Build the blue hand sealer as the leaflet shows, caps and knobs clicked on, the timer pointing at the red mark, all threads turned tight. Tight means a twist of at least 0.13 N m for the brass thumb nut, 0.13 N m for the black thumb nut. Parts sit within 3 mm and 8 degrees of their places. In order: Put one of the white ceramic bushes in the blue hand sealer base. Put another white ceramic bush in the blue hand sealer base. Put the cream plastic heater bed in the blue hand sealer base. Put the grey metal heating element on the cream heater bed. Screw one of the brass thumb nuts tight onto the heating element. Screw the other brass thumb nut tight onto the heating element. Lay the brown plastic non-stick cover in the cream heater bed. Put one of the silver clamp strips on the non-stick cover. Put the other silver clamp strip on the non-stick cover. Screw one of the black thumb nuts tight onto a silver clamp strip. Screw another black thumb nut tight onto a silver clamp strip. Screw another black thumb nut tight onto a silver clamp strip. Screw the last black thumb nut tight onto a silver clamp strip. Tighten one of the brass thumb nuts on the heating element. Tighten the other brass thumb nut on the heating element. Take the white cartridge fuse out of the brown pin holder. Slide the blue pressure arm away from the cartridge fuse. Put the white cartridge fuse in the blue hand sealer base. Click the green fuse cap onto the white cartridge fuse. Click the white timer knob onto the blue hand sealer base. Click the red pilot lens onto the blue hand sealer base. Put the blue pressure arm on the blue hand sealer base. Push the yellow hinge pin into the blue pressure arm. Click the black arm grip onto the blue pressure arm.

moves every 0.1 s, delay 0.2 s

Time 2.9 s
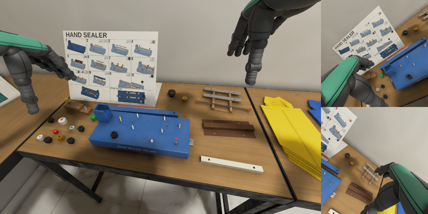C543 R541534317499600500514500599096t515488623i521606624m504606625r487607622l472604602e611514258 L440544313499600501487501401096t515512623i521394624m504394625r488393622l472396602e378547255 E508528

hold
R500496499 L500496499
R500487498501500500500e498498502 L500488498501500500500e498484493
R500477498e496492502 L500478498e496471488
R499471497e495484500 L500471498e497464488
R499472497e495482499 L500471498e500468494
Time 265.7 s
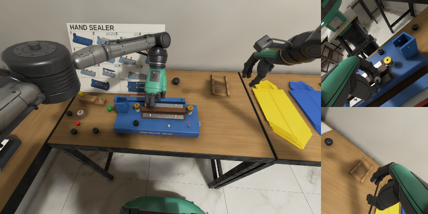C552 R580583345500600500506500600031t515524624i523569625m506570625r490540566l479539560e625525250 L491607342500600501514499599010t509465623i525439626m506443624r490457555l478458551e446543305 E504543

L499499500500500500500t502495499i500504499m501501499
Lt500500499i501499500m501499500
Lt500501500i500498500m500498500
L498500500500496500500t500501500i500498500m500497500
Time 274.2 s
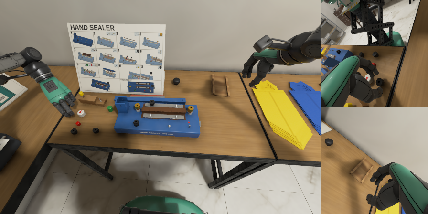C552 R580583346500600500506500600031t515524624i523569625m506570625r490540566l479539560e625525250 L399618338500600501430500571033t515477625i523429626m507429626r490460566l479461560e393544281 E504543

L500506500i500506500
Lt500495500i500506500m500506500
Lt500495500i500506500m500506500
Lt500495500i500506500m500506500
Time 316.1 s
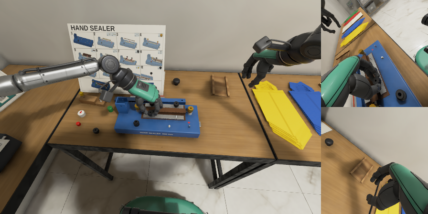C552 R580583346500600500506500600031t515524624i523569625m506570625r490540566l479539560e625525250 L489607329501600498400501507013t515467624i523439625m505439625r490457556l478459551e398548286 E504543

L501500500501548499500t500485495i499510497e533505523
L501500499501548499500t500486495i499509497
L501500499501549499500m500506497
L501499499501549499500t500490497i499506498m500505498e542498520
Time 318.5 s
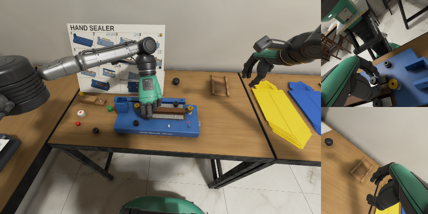C552 R580583346500600500506500600031t515524624i523569625m506570625r490540566l479539560e625525250 L485607329500600501489499599020t515470624i524438625m505433626r490460561l478460555e425548301 E504543

L521499489m501501499r500500502l501500502e510499503
L525500499i500498501m500499500r500500502e520498506
L526500507r500500502l500500502
L519500514t489494499i500499500r500500502
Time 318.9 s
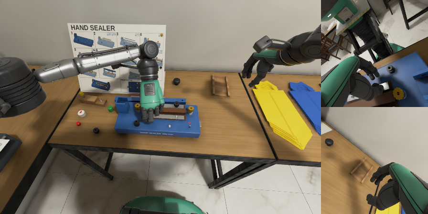C552 R580583346500600500506500600031t515524624i523569625m506570625r490540566l479539560e625525250 L492607327499600502489498599026t524478625i523436625m506436625r490460564l479460557e427548301 E504543

L506499517t491491498l500501501
L489499516
L479499510t500499500l500501501
L472500501t503502500
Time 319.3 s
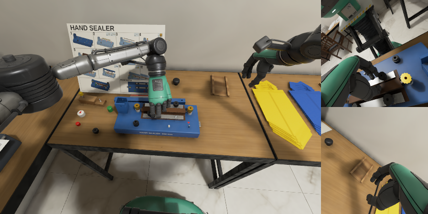C552 R580583346500600500506500600031t515524624i523569625m506570625r490540566l479539560e624525250 L493607332500600501489499599021t512469624i523429626m506436625r490460565l478461558e433548303 E504543

L472501494t503502501i501512498
L480501487i500513498m501503499l501500500e476497494
L493501483i500504499m501508498
L509500484i500499500
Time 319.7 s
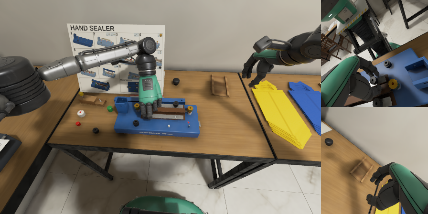C552 R580583346500600500506500600031t515524624i523569625m506570625r490540566l479539560e625525250 L485607330500600501489499599021t515471624i524437625m506433626r490460565l478461559e425548301 E504543

L521500490l500500501
L526499499m500499500r500500501
L526499507m500499500
L518500514t489494498
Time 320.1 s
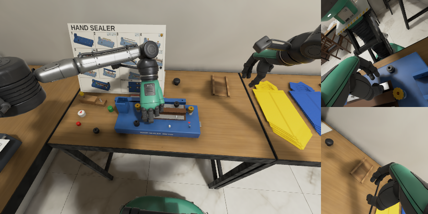C552 R580583346500600500506500600031t515524624i523569625m506570625r490540566l479539560e625525250 L491607326499600502489498599025t525476626i524437625m506436625r490460566l479461559e427548301 E504543

L505500517t492491497
L489499516t498498499
L479499510t501500500e489495499
L472500501e478495496
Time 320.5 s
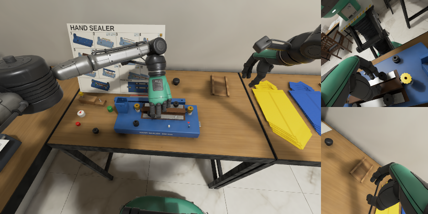C552 R580583346500600500506500600031t515524624i523569625m506570625r490540566l479539560e624525250 L494607332500600501489499599020t513469623i524432626m506436625r490460566l479461560e433548303 E504543

L472501494t501501501i499511498
L480501487i498512498m501504499
L493501483i499503499m501509498
L510500484i500499500
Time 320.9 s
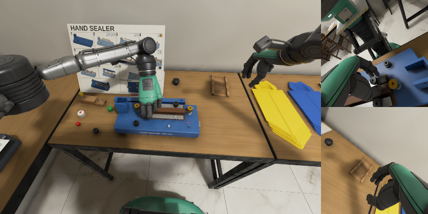C552 R580583346500600500506500600031t515524624i523569625m506570625r490540566l479539560e625525250 L485607330500600501489499599021t515471624i524437625m506433626r490460566l479461560e425548301 E504543

L521500490m500501500
L526500499i500498501m500499500
L526500507
L518500514t489493498
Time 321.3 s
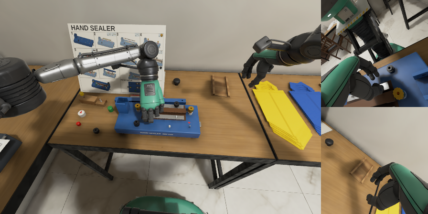C552 R580583346500600500506500600031t515524624i523569625m506570625r490540566l479539560e625525250 L492607327500600502489498599027t523478626i524436625m506436625r490460566l479461560e428549301 E504543

L505499517t492491498e515496504
L489499516t499498499e502494502
L479500510
L472500501i501504499
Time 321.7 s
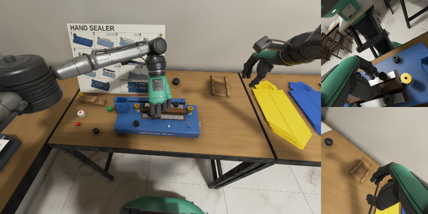C552 R580583346500600500506500600031t515524624i523569625m506570625r490540566l479539560e624525250 L494607332500600501489499599020t513469624i523432626m506436625r490460566l479461560e433547303 E504543

L473501494t501501501i501512498
L488502492i499513498
L508502494i499504499m501508498
L514501496i500499500m500507498
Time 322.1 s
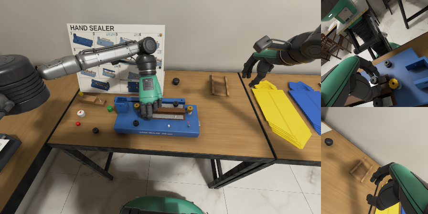C552 R580583346500600500506500600031t515524624i523569625m506570625r490540566l479539560e625525250 L486607330500600501489499599022t514471624i524437625m506431626r490460566l479461560e426548301 E504543

Lm500506499
Li500498500m500504499
Li500499500
L499500498t500500499
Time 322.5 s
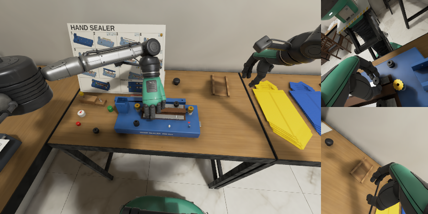C552 R580583346500600500506500600031t515524624i523569625m506570625r490540566l479539560e625525250 L490607329500600501489499599019t515471625i524436625m506437625r490460566l479461560e428548302 E504543

L501499491m500501499
L504499486
L511499492m500498500
L518499503t500492499m500497501
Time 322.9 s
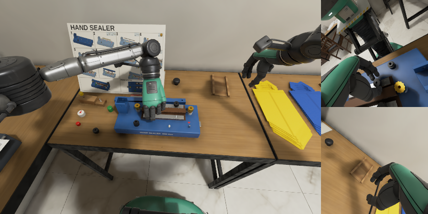C552 R580583346500600500506500600031t515524624i523569625m506570625r490540566l479539560e625525249 L490607326500600502489498599026t515478625i524436625m506439624r490460566l479461560e427548301 E504543

L515499512t499489498e521497505
L504500518t500493499e515496503
L489500516500500499500t500499500e501497501
L479499510t500501501e489498498
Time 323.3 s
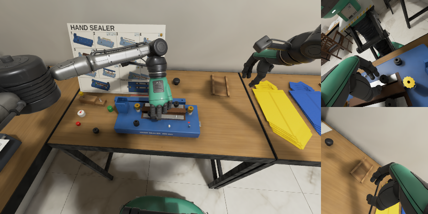C552 R580583346500600500506500600031t515524624i523569625m506570625r490540566l479539560e625525250 L495607331500600501489499599018t515469624i524436625m506436625r490460566l479461560e434548303 E504543

L472500501t500502501e478498496
L472501493i500511498
L479501487i499513498
L492501484i500504500m501508499
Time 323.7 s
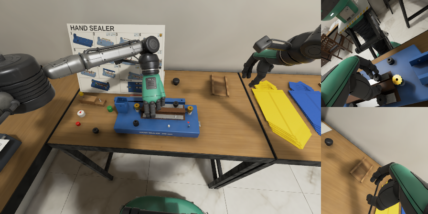C552 R580583346500600500506500600031t515524624i523569625m506570625r490540566l479539560e624525250 L487607331501600501489499599024t515471625i524433626m506429627r490460566l479461560e427547302 E504543

L510500484i500499500m500504499
L521499489m500501500
L526499499m500499500
L526499508t494497499
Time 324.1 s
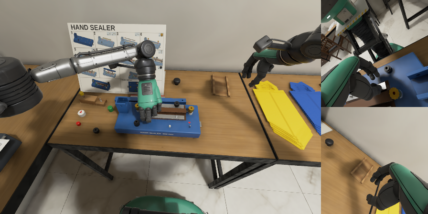C552 R580583346500600500506500600031t515524624i523569625m506570625r490540566l479539560e625525250 L489607325500600501489499599022t521474625i524436625m506437625r490460566l479461560e425548301 E504543

L519500514t489493498
L505500517t493492498
L489499515t499498500
L478499509e489495499
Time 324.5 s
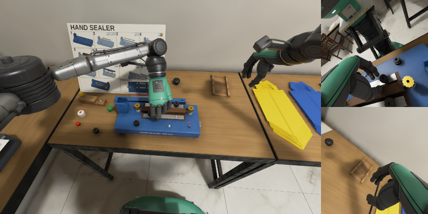C552 R580583346500600500506500600031t515524624i523569625m506570625r490540566l479539560e624525250 L495607331500600501489499599020t514470624i524436625m507436625r490460566l479461560e433549303 E504543

L472500501e478495496
L472501494t501501500i500510499
L480501487i499512498
L493501484i500504500m500508498
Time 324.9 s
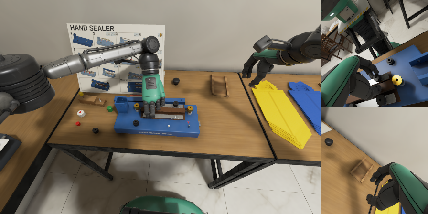C552 R580583346500600500506500600031t515524624i523569625m506570625r490540566l479539560e624525250 L487607331501600501489499599024t514470624i524434626m506429627r490460566l479461560e427547302 E504543

L510500485i500499500
L521499489m500501499
L526499498m500499500
L526500507
